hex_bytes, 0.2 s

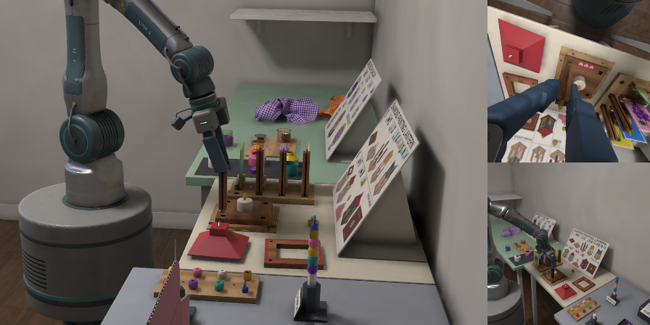R -41 496 1521, 29 96 -3, 10 0 99, 17. Base. Camera 637, 0 30 95, 100 -1 0

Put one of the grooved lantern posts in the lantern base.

80A801820800800800FFF800800800
